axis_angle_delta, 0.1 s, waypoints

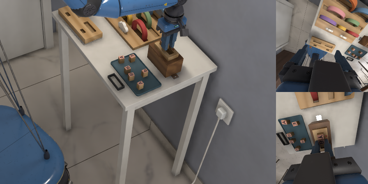R 538 -430 104, 0 0 -100, 97 -24 0, 19. L 530 -41 255, 0 0 -100, 0 -100 0, 94. Base. Camera -508 -1109 1243, 53 39 -75, 68 -73 9

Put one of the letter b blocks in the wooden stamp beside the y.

right position: 0.1 0.1 -0.4; rotation: -0.04 -0.11 -0.99 0.7; gripper: 0.0
left position: 0.0 0.0 0.0
base: 0.0 0.0 0.0
